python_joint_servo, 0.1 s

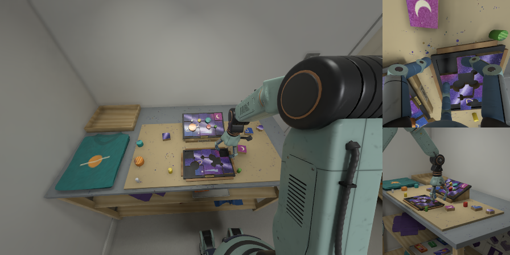R joints 2 24 112 1 36 -144, 435 -15 64, 0 1 -100, -78 63 1, 68, tips 0 -42 147, 36 21 146, -37 21 146. Torso joints 270. Base. Camera 52 205 678, 68 -4 -74, -6 -100 0
arm.servo_j([0.037, 0.410, 1.960, 0.025, 0.631, -2.517])
arm.gripper.move(0.068)
arm.move_thumb(0.000, -0.042, 0.147)
arm.move_index(0.036, 0.021, 0.146)
arm.move_middle(-0.037, 0.021, 0.146)
torso.move(0.270)
base.move(0.000, 0.000, 0.000)

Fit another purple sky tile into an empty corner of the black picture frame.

arm.servo_j([0.142, 0.445, 1.893, 0.034, 0.664, -2.584])
arm.gripper.move(0.069)
arm.move_index(0.037, 0.021, 0.147)
